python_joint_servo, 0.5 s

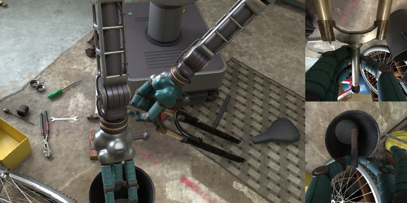R joints 20 92 -8 51 -36 15 5, 840 -378 348, 28 -7 -96, 95 13 27, 17, tips 0 -30 231, 37 124 232, 0 16 234, -37 124 233. L joints 14 108 18 74 131 -2 21, 540 -229 304, 2 -58 -81, 99 -11 11, 0, tips 0 13 231, 37 -2 233, 0 -10 234, -37 -6 233. Torso joints 16. Camera 1372 -420 1402, -62 18 -76, 20 98 7
right.servo_j([0.341, 1.614, -0.145, 0.894, -0.620, 0.268, 0.090])
right.gripper.move(0.017)
right.move_thumb(0.000, -0.030, 0.231)
right.move_index(0.037, 0.124, 0.232)
right.move_middle(0.000, 0.016, 0.234)
right.move_ring(-0.037, 0.124, 0.233)
left.servo_j([0.249, 1.882, 0.307, 1.289, 2.283, -0.032, 0.374])
left.gripper.move(0.000)
left.move_thumb(0.000, 0.013, 0.231)
left.move_index(0.037, -0.002, 0.233)
left.move_middle(0.000, -0.010, 0.234)
left.move_ring(-0.037, -0.006, 0.233)
torso.move(0.016)

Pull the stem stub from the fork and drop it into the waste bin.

right.servo_j([0.341, 1.613, -0.144, 0.895, -0.620, 0.268, 0.089])
right.gripper.move(0.023)
right.move_thumb(0.000, -0.034, 0.231)
right.move_index(0.037, 0.126, 0.232)
right.move_middle(0.000, 0.020, 0.234)
right.move_ring(-0.037, 0.126, 0.232)
left.servo_j([0.243, 1.872, 0.300, 1.299, 2.288, -0.027, 0.379])
left.move_thumb(0.000, -0.003, 0.224)
left.move_index(0.037, 0.006, 0.229)
left.move_middle(0.000, 0.001, 0.230)
left.move_ring(-0.037, 0.001, 0.230)
